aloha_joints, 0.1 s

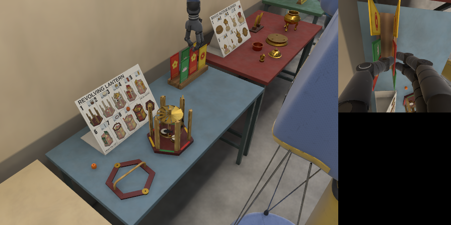R joints 99 38 -124 70 -69 18 -58, 894 -446 228, -8 0 -100, -100 0 8, 0, tips 0 -11 176, 15 10 178, -15 10 178. Torso joints 837. Base. Camera -2 899 1078, 48 -59 -65, -78 -63 0
[1.720, 0.665, -2.161, 1.219, -1.202, 0.312, -1.010, 0.00, 0.000, -0.011, 0.176, 0.015, 0.010, 0.178, -0.015, 0.010, 0.178, 0.837, 0.000, 0.000, 0.000]

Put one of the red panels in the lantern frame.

[1.776, 0.675, -2.149, 1.240, -1.260, 0.331, -1.016, 0.00, 0.000, -0.002, 0.172, 0.015, 0.004, 0.175, -0.015, 0.003, 0.176, 0.837, 0.000, 0.000, 0.000]
